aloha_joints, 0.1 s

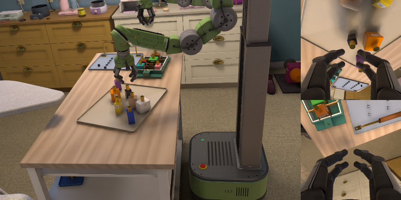R joints 27 -6 82 36 60 -148 53, 483 -401 206, 0 0 -100, 94 -34 -1, 14, tips 18 -15 146, 18 15 147, -18 15 146, -18 -15 146. L joints 8 -12 56 65 64 -132 -114, 508 189 102, 9 -25 -96, 93 37 -1, 30, tips 18 23 146, 18 -23 146, -18 -23 146, -18 23 146. Torso joints 730. Base. Camera 136 1559 768, 17 -85 -49, -99 -14 -9
[0.136, -0.212, 0.970, 1.128, 1.112, -2.296, -1.985, 0.24, 0.018, 0.023, 0.146, 0.018, -0.023, 0.146, -0.018, -0.023, 0.146, -0.018, 0.023, 0.146, 0.471, -0.102, 1.439, 0.627, 1.054, -2.585, 0.931, 0.11, 0.018, -0.015, 0.146, 0.018, 0.015, 0.147, -0.018, 0.015, 0.146, -0.018, -0.015, 0.146, 0.730, 0.000, 0.000, 0.000]

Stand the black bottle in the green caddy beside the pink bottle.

[0.146, -0.200, 0.961, 1.123, 1.102, -2.296, -2.003, 0.24, 0.018, 0.024, 0.146, 0.018, -0.023, 0.146, -0.018, -0.023, 0.146, -0.018, 0.022, 0.146, 0.472, -0.103, 1.440, 0.628, 1.055, -2.585, 0.931, 0.11, 0.018, -0.014, 0.146, 0.018, 0.015, 0.147, -0.018, 0.014, 0.147, -0.018, -0.015, 0.146, 0.730, 0.000, 0.000, 0.000]
